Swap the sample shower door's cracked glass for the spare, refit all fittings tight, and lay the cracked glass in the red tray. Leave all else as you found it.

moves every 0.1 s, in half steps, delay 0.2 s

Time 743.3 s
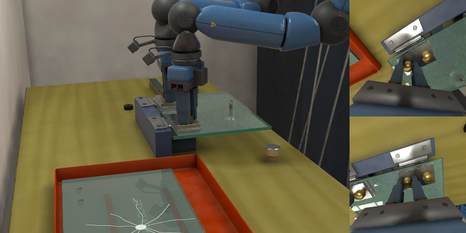C517 R495595595500600500496500600025e561540640 L506595549500600500554500584025e586541548

R501500498500608500500 L501498498500608500500
R501500498500608500500 L501498498499608502500
R501500498500608500500 L501498498499610502500
R501500498500608500500 L501498498500608500500
R501500498500610500500 L501498498500608500500
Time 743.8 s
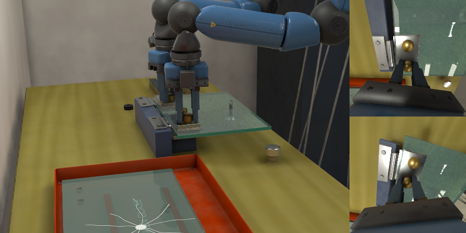C517 R495595595500600500585500553025e561540640 L506595549500600500600500495025e586541548

R501500498500610500500 L500498497500610500500
R501500498500608500500 L501498498500608500500
R501500498500608500500 L501498498500608500500
R501500498500608500500 L501498498500608500500
R501500498500608500500 L501498498500608500500
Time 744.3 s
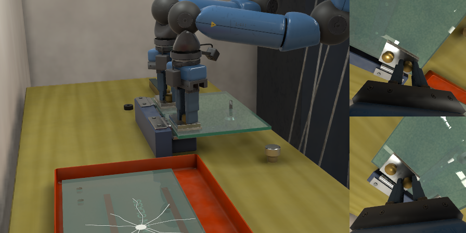C517 R495595595500600500589500453025e561540640 L507595549500600500546500411025e586541548

R501500498500608500500 L501498498500608500500
R501500498500608500500 L500498500500608500500
R501500498500608500500 L500498500500610500500
R501500498500610500500 L501498498500612500500
R501500498500610500500 L501498498500610500500
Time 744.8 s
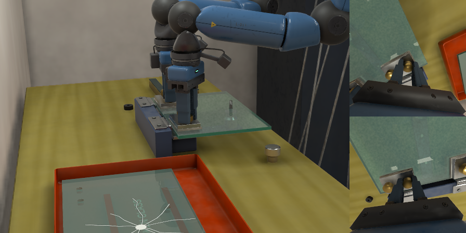C517 R495595595500600500505500400025e561540640 L507595549500600500447500415025e586541548

R500500500500612500500 L500498500500610500500
R500498500500604500500 L499498502500604500500
R500498500500566500500 L500500500500566500500
R500500500500524500500 L500500500500524500500
hold
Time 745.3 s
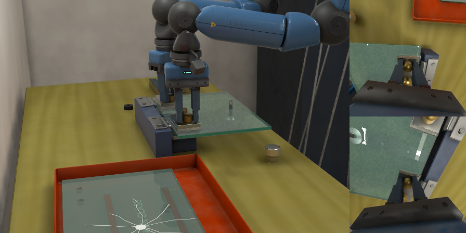C517 R496595595500600500418500443025e562540640 L506595549500600500400500501026e586541548

hold
hold
hold
hold
R499500502
hold
hold
R499500502500502500516 L500500500500500500515
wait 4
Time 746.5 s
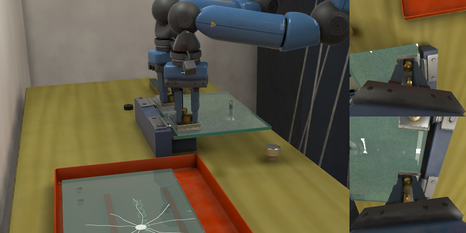C517 R496595595500600500412500452025e561540640 L506595549500600500401500511025e586541548

hold
hold
L502498501
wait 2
L500500500
L500498500
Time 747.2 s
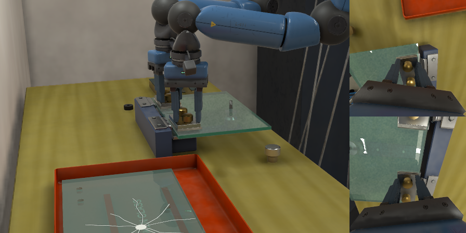C517 R495595595500600500412500452041e561540640 L507595549500600500401500511040e586541548

R502492501500496500500 L500488500500492500500
R502484501500492500500 L500478500500484500500
R500478500500490500500 L503474500500476500500
R499472502500486500500 L507472498500470500509
R492472509500482500500 L516476493500466500500
R488478518500478500500 L526482490500464500500
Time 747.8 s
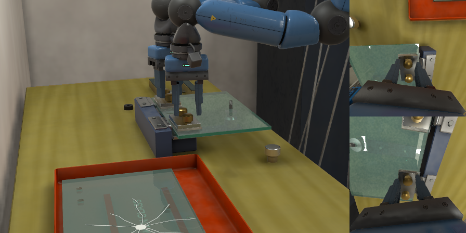C517 R495591595500600500415500447041e561540640 L507590549500600500400500497040e586541548

R479486532500476500500 L536490488500466500500
R472492541500476500500 L542496483500466500500
R468496546502476501500 L545498482500464500500
R468500549502474501500 L544500484500466500500
R467500548500474500500 L542500483500466500500
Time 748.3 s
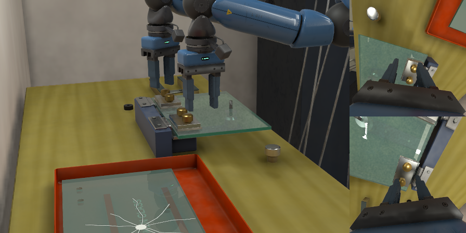C517 R490587603500600500429500430041e559540641 L516587545500600500407500463049e593542548

R467500548500474500500 L542500483500464500500
R467500548500474500500 L541500484500466500500
R467498548500474500500 L541500484500466500500
R467498548502474501500 L542500483500464497500
R468500546502474501500 L544500484500466497500
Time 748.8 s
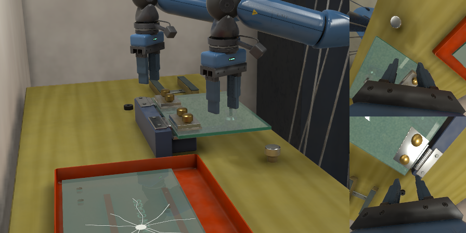C517 R480587617500600499449499414041e556539644 L528587540499600500424500435049e605543548

R468500546500474500500 L544500484500466500500
R468500546501474498500 L542500483500464500500
R468500546502476501500 L541500484500466500500
R469502545502474501500 L541502484500466500500
R473508540500474500500 L538504485500466500500
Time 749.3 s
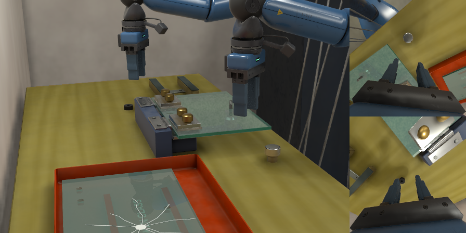C517 R471587630500600500473500404041e549537646 L540587536500600500451500413049e616542550

R476514532500474500500 L534508486498466499500
R481524526500474500500 L530514488498464499500
R486532520502474501500 L526518490500464500500
R492542514502474501500 L520524491500466500500
R497548507500476500500 L516528493500466500500
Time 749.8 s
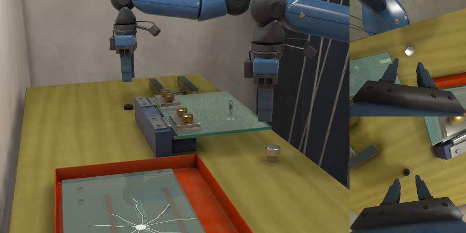C517 R464592639500600500498500400041e544535648 L549589532500600500483500401049e625540554

R497548503500476500500 L511532496500466500500
R500546500500478500500 L507536498500466500500
R500534500500484500500 L503534500500472500500
R498520499499490502500 L500526500500480500500
R498510499 L500514500500490500500
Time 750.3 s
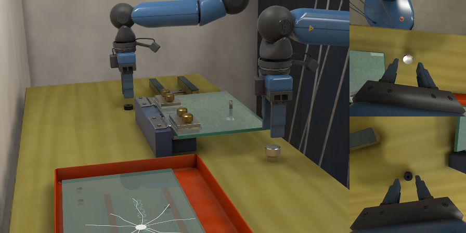C517 R464605641501600500520500402041e542534649 L553598531500600500516500401049e628539556

hold
hold
L500498500500500500500
hold
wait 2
R500506500 L502510501
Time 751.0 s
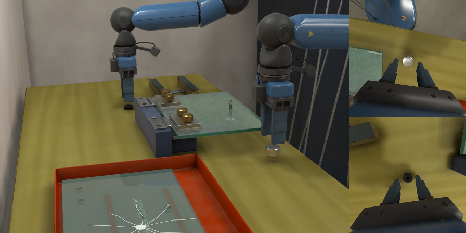C517 R463606641500600500523500403041e542534649 L553601531500600500523500403049e628539556

R502514501 L502522501
R500520500 L500530500
R500524500 L500534500
R500522500 L500532500
R500518500500500500475 L500524500500500500472
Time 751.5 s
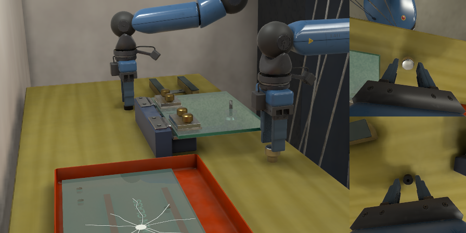C517 R463610641500600500523500403041e541534649 L553606531500600500523500403049e628539556

L500512500
hold
hold
R503500500
hold
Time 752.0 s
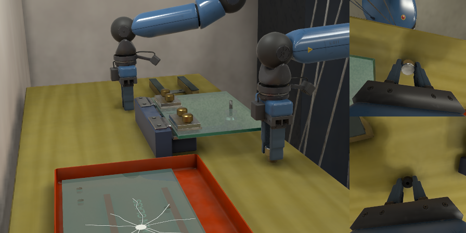C517 R463613641500600500523500403026e540533649 L553611531500600500523500403033e627539555

R500500500
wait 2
R500484500500498500500 L500498500
R500466500500494500500 L500494500
R502446501500492500500 L501490498
R503428500500490500500 L503486500
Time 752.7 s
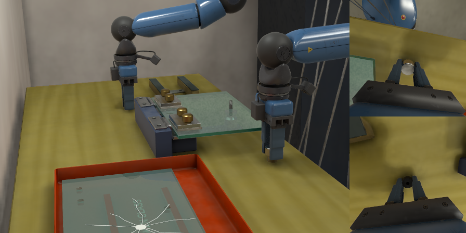C517 R463612640500600500524500403026e541534649 L553611531500600500523500403033e627539555

R507420495501488498500 L502482501
R514424489501486498500 L500478500
R530440478500486500500 L500474500
R545456467500486500500 L500470500
R561474454501486498500 L500470500
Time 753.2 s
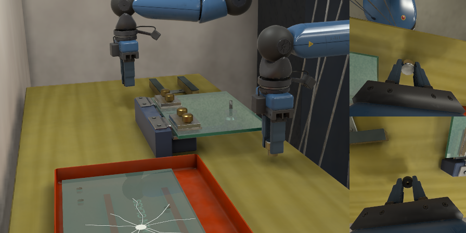C517 R465593639500600500534500406026e545535649 L553607531500600500523500403033e628539556

R572488445500484497500 L500470500
R581498442498484499500 L500470500
R582500440500486500500 L499470502
R579500440500486500500 L497470503
R579500440498486499500 L496470505
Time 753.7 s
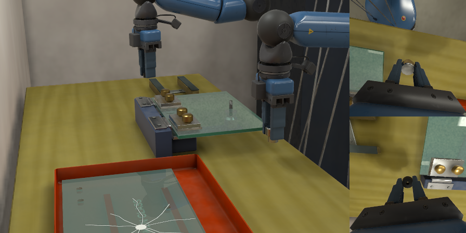C517 R482586626500600500547500412026e559540647 L553598531500600500523500403033e628539556

R579502440498486499500 L492472507
R579502440498486499500 L491476508
R580500439498486499500 L490480510
R579500440498486499500 L488482511
R579500440500486497500 L486484511
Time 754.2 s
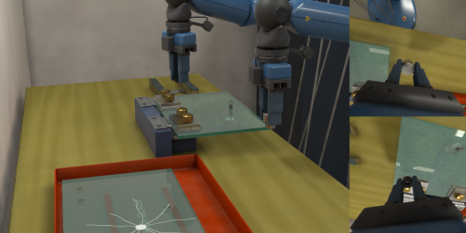C517 R505586610499600500559501419026e573542649 L551591532500600500523500403033e627539555

R579500440498486499500 L486486511
R578504442498486499500 L484490513
R572506445498488499500 L484494513
R553514460500490500500 L487496513
R530522475500492500500 L490498510
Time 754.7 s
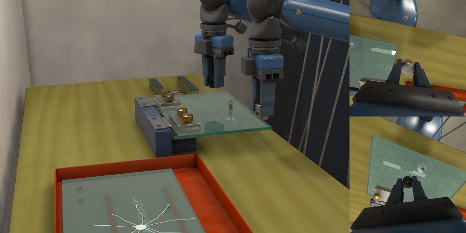C517 R527586593500600500569500428026e579543652 L547587535500600500523500403033e624540552

R514524489498494499500 L492498507
R505522497
R500514500 L499498502
hold
hold
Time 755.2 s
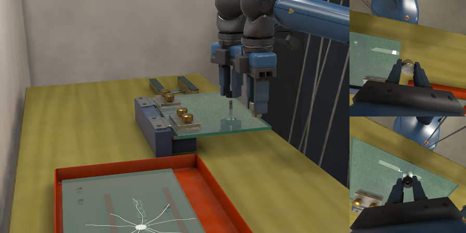C517 R535592587500600500574500433026e580543653 L545587538500600500523500403033e622541551

hold
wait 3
R500500497
R500502497
R500508497
R500512500
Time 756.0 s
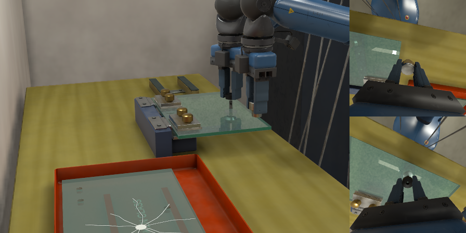C517 R535592587500600500574500433026e580543653 L545587538500600500523500403033e622541551

R500512500
R500514500
hold
hold
hold
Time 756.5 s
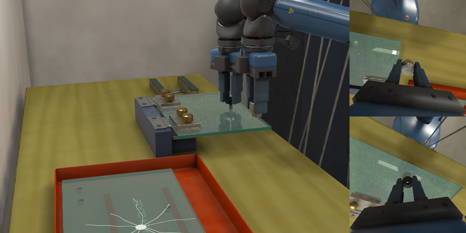C517 R535596586500600500574500433026e580543653 L545587538500600500523500403033e622541551

hold
R500506500
R500510500
R500512500
R502512501500500500516
R500508500
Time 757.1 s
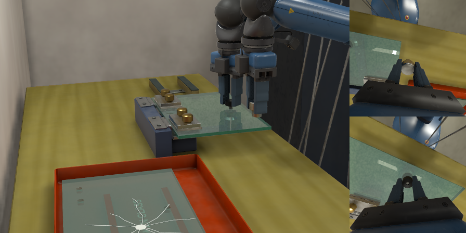C517 R535597586500600500574500433026e580543653 L545587538500600500523500403033e622541551

R500502500
hold
hold
hold
hold
hold
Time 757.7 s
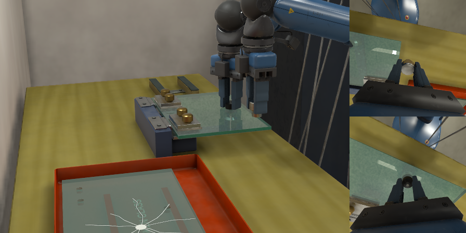C517 R535599587500600500574500433026e580543653 L545587538500600500523500403033e622541551

hold
hold
R500488500500502500500 L498498512500496500500
R500474500500506500500 L496498525500490500500
R500464500500508500500 L492498542500482500500
R500462503501510498500 L489500555500474500500
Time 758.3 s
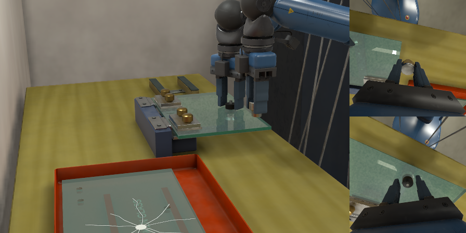C517 R535598587500600500574500432042e580543653 L544587539500600500524500403033e622541551

R494464511501512498500 L487498564500472500500
R487468523500514500500 L486498568502470501500
R474478545500518500500 L487498570502470501500
R463490568500520500500 L487498570500470500500
R456496580500522500500 L486498571500470500500
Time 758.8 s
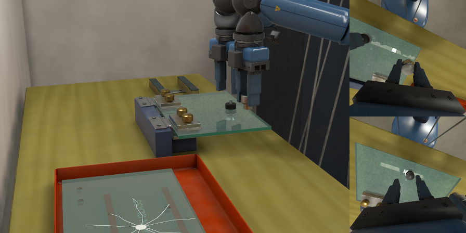C517 R533588589500600500566500425042e580543653 L541586554500600500546500411033e620541546

R452500588502522501500 L486498571503470500500
R451500586502524501500 L487498570503470500500
R451500586502524501500 L488498565500470500500
R451500586502524501500 L488500560500474500500
R451500586502524501500 L490500554503480500500
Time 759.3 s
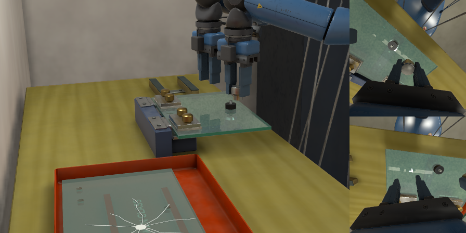C517 R521586611500600500548499412042e585542656 L538586574500600500570500428033e611542545

R451500583502522501500 L493504541503482500500
R454500579502520501500 L494508526500482500500
R466500558502516501500 L497510513500488500500
R480500535502510501500 L500512503500494500500
R490498515 L501510498
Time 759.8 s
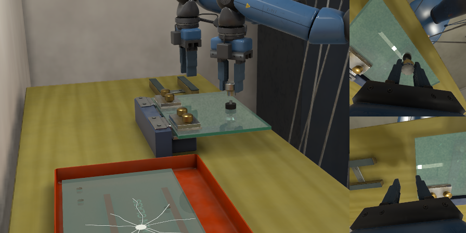C517 R508587634500600499528499404042e584543654 L535588587500600500583500445033e604543548

hold
R500500500
hold
hold
hold
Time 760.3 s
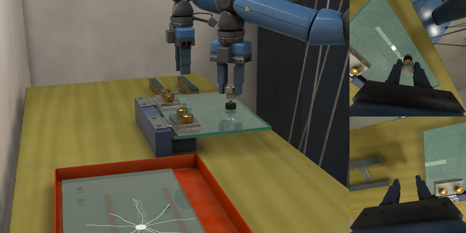C517 R505587639500600500524500403042e583543653 L535590587500600500585500447033e604543548

hold
hold
L500502500
L500506500
L500508500
L500508500
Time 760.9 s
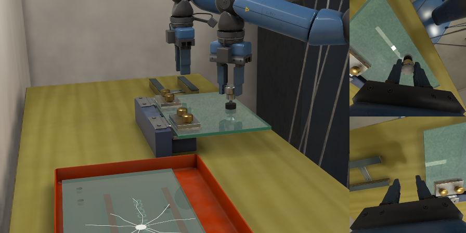C517 R505587639500600500524500403042e583543653 L535590587500600500585500447033e604543548

L500508500
hold
hold
hold
L500502500500546500500
L500502500500590500500
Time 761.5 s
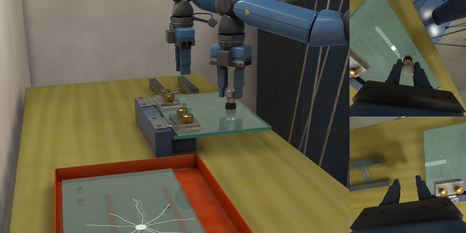C517 R505587639500600500524500403042e583543653 L535592587500600500585500447033e604543548

L500502500500604500500
L500502500500606500500
L500502500500606500500
L500502500500606500500
L500502500500606500500
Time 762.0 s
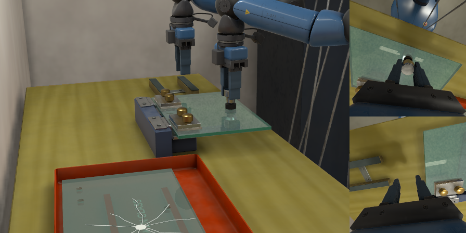C517 R505587639500600500524500403042e583543653 L535592587500600500527500404033e604543548

L500502500500606500500
L500502500500606500500
L500502500500606500500
L500502500500606500500
L500502500500606500500
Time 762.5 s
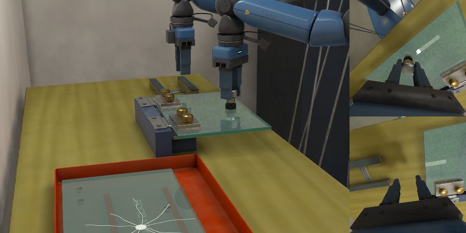C517 R505587639500600500524500403042e583543653 L535592587500600500432500426033e604543548

L500502500500604500500
L500502500500606500500
L498502499500606500500
L498502499500606500500
L498502499500606500500
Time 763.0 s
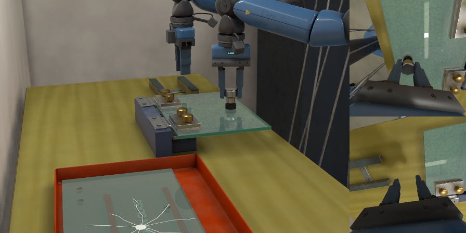C517 R505587639500600500524500403042e583543653 L535592587500600500402500518033e604543548

L498502499500606500500
L498502499500606500500
L498502499500606500500
L498502499500606500500
L497502500500598500510
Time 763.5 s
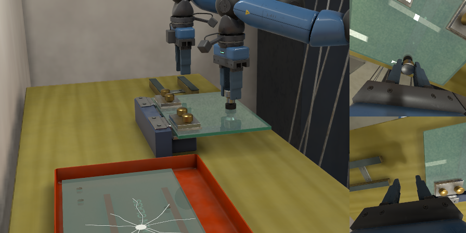C517 R505587639500600500524500403042e583543653 L535592587500600500463500593033e604543548

L497502500500560500500
hold
L500502500500504500500
L500500500500494500500
L500498500500454500500
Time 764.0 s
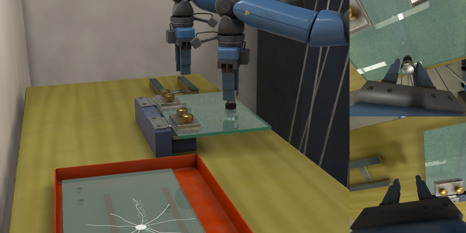C517 R505587639500600500524500403042e583543653 L535592587500600500529500596043e604543548

L500498500500412500500
L500500500500394500500
L500500500499392502500
L500500500500392500500
L500500500500392500500
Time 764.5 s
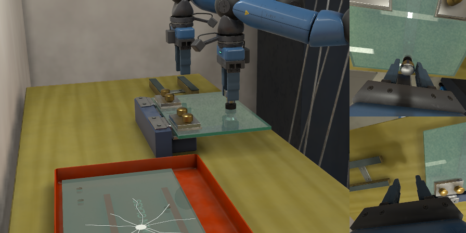C517 R505587639500600500524500403042e582543653 L535592587500600500474500597043e604543548

L500500500500392500500
L502498501500392500500
L503498500500392500500
L501500498500392500500
L500500500500390500500
